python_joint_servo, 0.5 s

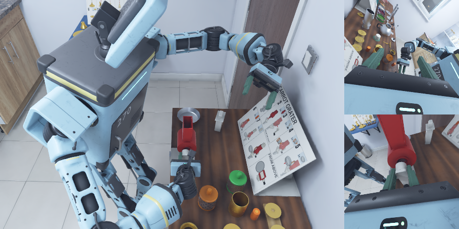R joints 66 38 -80 106 -63 46 -73, 323 16 929, -33 85 -42, 93 36 1, 29. L joints 98 50 -73 83 -31 66 -38, 529 154 1205, -3 -95 -31, -87 -13 48, 92. Torso joints 490. Base. Camera 528 -587 1798, -29 65 -70, 91 41 0
right.servo_j([1.150, 0.657, -1.399, 1.856, -1.095, 0.804, -1.266])
right.gripper.move(0.029)
left.servo_j([1.708, 0.869, -1.283, 1.451, -0.546, 1.147, -0.670])
left.gripper.move(0.092)
torso.move(0.490)
base.move(0.000, 0.000, 0.000)

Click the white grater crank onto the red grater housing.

right.servo_j([1.178, 0.625, -1.407, 1.833, -1.099, 0.827, -1.237])
right.gripper.move(0.000)
left.servo_j([1.708, 0.869, -1.283, 1.450, -0.547, 1.148, -0.668])
